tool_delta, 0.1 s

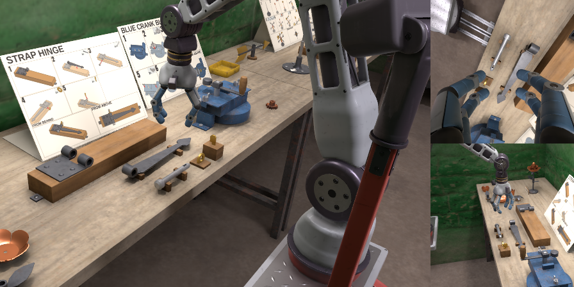R -48 513 1060, 1 100 0, -100 1 8, 52, tips 18 -35 147, 18 32 147, -18 32 147, -18 -32 147. Base. Camera 695, 5 48 88, 99 -11 0

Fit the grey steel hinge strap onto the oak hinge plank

R494521519500500520499t500502500i500500500m500500500r500500500 B500500500
